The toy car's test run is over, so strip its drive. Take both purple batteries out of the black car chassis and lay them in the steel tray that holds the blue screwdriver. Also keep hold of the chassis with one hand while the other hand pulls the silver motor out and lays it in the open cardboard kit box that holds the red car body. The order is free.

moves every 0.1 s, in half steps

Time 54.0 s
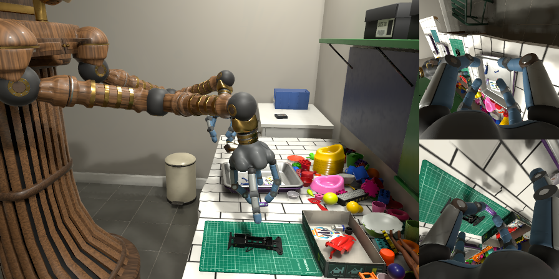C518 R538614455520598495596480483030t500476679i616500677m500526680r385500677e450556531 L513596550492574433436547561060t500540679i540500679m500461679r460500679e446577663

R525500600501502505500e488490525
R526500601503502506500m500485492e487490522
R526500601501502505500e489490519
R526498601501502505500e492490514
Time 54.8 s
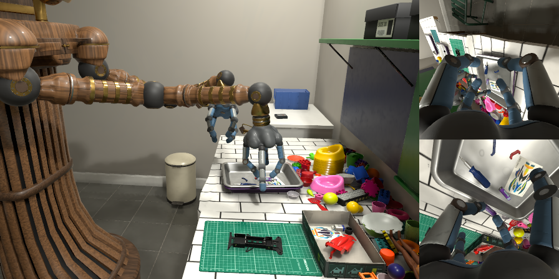C518 R550614501509599495597490478030t500476679i616500677m500526680r385500677e445551540 L513596550492574433436547561060t500540679i540500679m500461679r460500679e446577663

R525500600503504506500e517480482
R524500598501502505500e519474479
R524498598502502504500t500509495
R523502592502502504500
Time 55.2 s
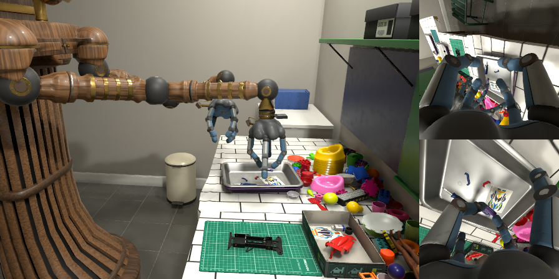C518 R556615523504600495597495476030t500476679i616500677m500526679r385500677e449546536 L513596550492574433436547561060t500540679i540500679m500461679r460500679e446577663

R518518573502502504500
R512538551
R505546526504500500500
R500542507
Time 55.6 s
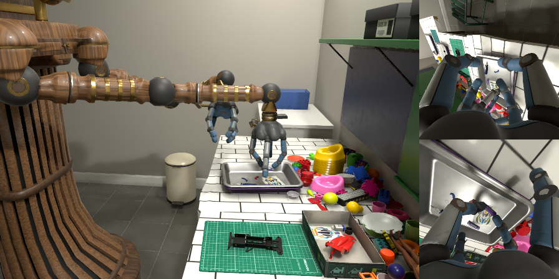C518 R560622536501600495597497475030t500476679i616500677m500525679r385500677e454546528 L513596550492574433436547560060t500540679i540500679m500461679r460500679e446577663

R498532496503500499500
R495522497
hold
R496500495
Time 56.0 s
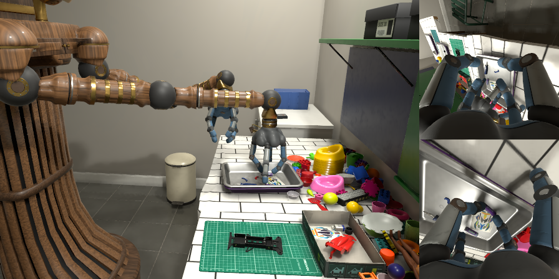C518 R560627536501600496597498474030t500476679i616500677m500525679r385500677e455549526 L513596550492574433436547560060t500540679i540500679m500461679r460500679e446577663

hold
hold
hold
hold
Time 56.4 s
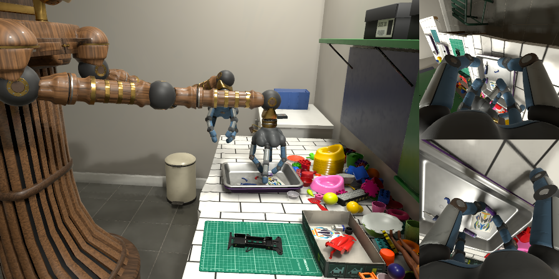C518 R560627536501600496597498475030t500476679i616500677m500525679r385500677e454549526 L513596550492574433436547560060t500540679i540500679m500461679r460500679e446577663

Rt500509496i501500499m500487493r498500499
Rt500504498i511500494m500492496r488500494
Rt500497499i521500487m500501498r478500487
Rt500494500i522500486m500505500r478500486
